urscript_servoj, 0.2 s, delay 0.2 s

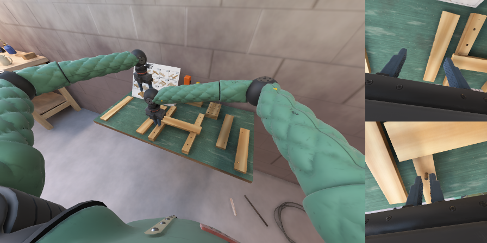R joints 85 1 -101 92 -96 79 -76, 647 277 63, 0 0 -100, -22 -98 0, 15. L joints 89 57 -90 97 88 -88 24, 817 397 189, 1 0 -100, -27 -96 0, 73. Torso joints 680. Base. Head 11 45. Camera 145 21 640, 68 13 -72, 18 -98 0
servoj([1.4868, 0.0227, -1.7631, 1.5997, -1.6771, 1.3745, -1.3267]) # right
rq_move(220) # right
servoj([1.5455, 1.0009, -1.5783, 1.6847, 1.5393, -1.5319, 0.4115]) # left
rq_move(85) # left
set_torso([0.680])
set_base([0.000, 0.000, 0.0000])
set_head([0.1843, 0.7904])

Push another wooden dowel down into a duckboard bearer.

servoj([1.4930, 0.0241, -1.7577, 1.6029, -1.6707, 1.3808, -1.3270]) # right
set_base([0.000, 0.000, -0.0002])
set_head([0.1832, 0.7901])
